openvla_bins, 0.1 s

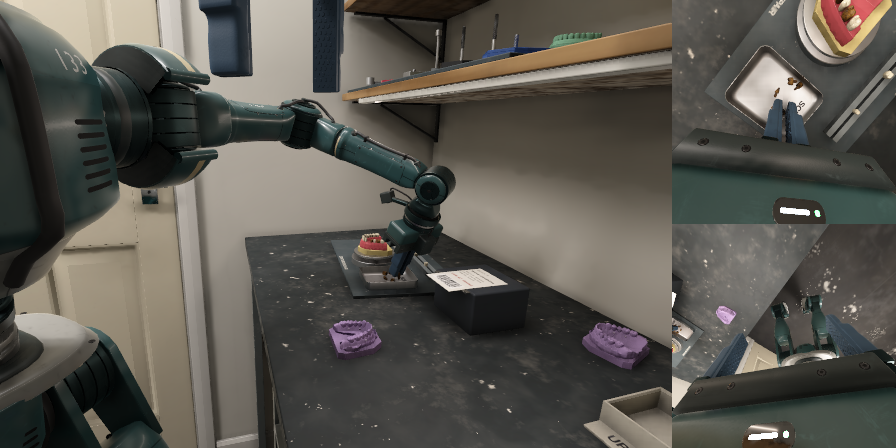R -30 -102 253, -1 97 25, -38 23 -89, 110. L 130 95 830, -25 80 55, 82 -13 56, 7. Base. Camera 340, 1 -97 -25

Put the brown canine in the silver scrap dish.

128 128 128 128 128 128 255 128 128 128 128 128 128 10 128 128 128
